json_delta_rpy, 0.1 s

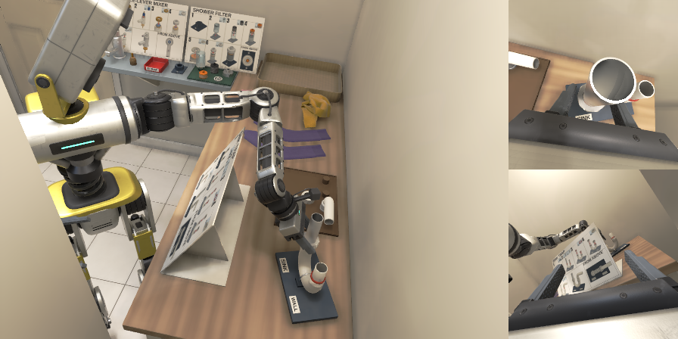R 216 -59 136, 46 85 26, 85 -34 -41, 110. L 488 477 159, 41 49 -77, 77 -64 0, 61. Base. Camera 878 -15 923, -61 43 -67, 50 86 10

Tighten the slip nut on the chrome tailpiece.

{"left": {"position": {"x": -0.2, "y": 0.1, "z": 0.4}, "rotation": {"roll": -0.3, "pitch": 0.0, "yaw": 8.7}}}
